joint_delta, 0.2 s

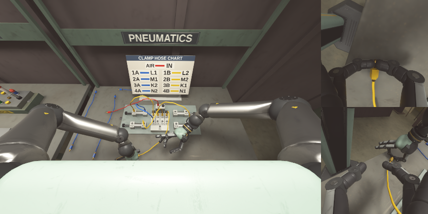R joints 65 43 -113 102 -38 37 79, 261 -49 156, -59 67 -44, 55 74 39, 30, tips 0 -25 145, 23 103 129, 0 23 147, -23 58 151. L joints 59 38 -124 115 -48 -40 -2, 230 178 2, -6 -1 -100, 94 34 -5, 0, tips 0 11 128, 23 -101 130, 0 -7 129, -23 -101 130. Torso joints 925. Base. Head 0 57. Camera 124 0 818, 54 0 -84, 0 -100 0

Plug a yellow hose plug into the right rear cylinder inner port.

R498496502499501498502501t500500500i500500500m500500500r500494500 L501501501503497500502500t500483487i500506505m500525479r500506505 B500500500
